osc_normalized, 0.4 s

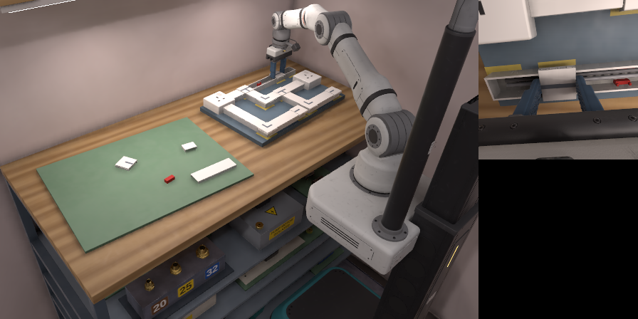R 737 -270 930, 0 0 -100, -6 100 0, 48. Base. Camera -377 969 1744, 58 -54 -61, -66 -75 4

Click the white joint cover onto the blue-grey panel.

[0.000, 0.000, 0.000, 0.004, 0.001, 0.014, -0.15, 0.000, 0.000, 0.000]
